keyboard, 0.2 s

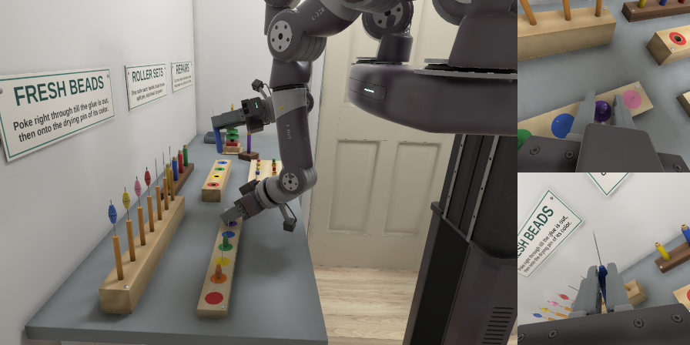R -103 174 857, -96 25 -12, 4 54 84, 13. L -58 379 739, -66 62 41, 52 -1 85, 25. Base. Camera 421, 1 34 94, 100 -3 0

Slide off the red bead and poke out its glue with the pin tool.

R> x13 L> r7
